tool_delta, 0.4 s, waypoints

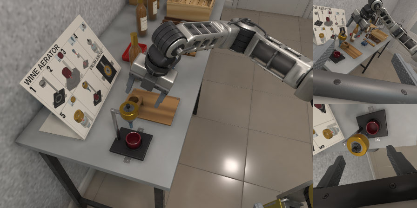R -44 513 482, -32 94 8, 89 33 -32, 80. L 89 390 106, -21 7 98, 96 -19 22, 110. Base. Camera 785, -1 75 66, 100 1 0

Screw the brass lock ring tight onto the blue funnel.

R503517484516495486500 L500500500
